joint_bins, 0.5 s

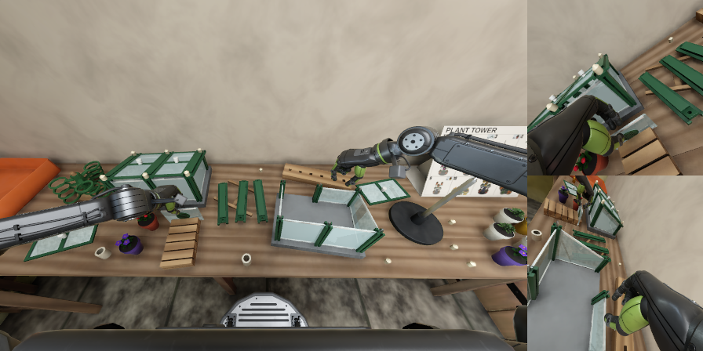R joints 96 68 -105 103 109 -46 -31, 469 -257 204, 0 1 -100, 53 85 1, 15, tips 15 25 124, 15 67 126, 6 44 74, -10 40 66, -21 39 59. L joints 73 74 -100 126 31 -58 78, 419 300 112, 0 0 -100, -99 -11 0, 12, tips 15 -33 124, 24 -61 125, 6 -61 125, -10 -40 66, -21 -39 60. Torso joints 444. Base. Head 0 49. Camera 100 0 650, 66 0 -75, 0 -100 0

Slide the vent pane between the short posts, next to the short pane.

128 128 128 128 128 128 128 39 128 128 128 128 128 128 128 128 128 128 128 128 128 128 128 122 125 127 124 120 131 134 33 128 128 128 128 128 128 128 128 128 128 128 128 128 128 128 128 128 128 128 128 128
